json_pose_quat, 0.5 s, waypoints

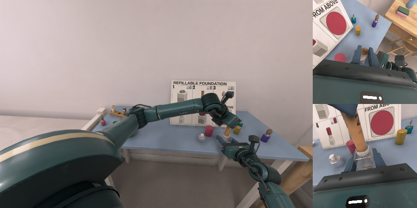R 633 96 798, 68 71 -21, 72 -69 0, 44. L 625 89 902, 68 -35 -64, -46 -89 0, 20. Base. Head 44 27. Camera 94 64 1212, 63 62 -46, 70 -71 0
{"right": {"position": [0.633, 0.096, 0.798], "rotation": [0.248, -0.715, -0.305, -0.578], "gripper": 0.044}, "left": {"position": [0.625, 0.089, 0.902], "rotation": [0.100, 0.880, -0.216, 0.411], "gripper": 0.020}, "base": [0.000, 0.000, 0.000], "head": [0.776, 0.480]}

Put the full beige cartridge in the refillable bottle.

{"right": {"position": [0.633, 0.095, 0.798], "rotation": [0.248, -0.716, -0.305, -0.577], "gripper": 0.021}, "left": {"position": [0.625, 0.089, 0.880], "gripper": 0.010}}
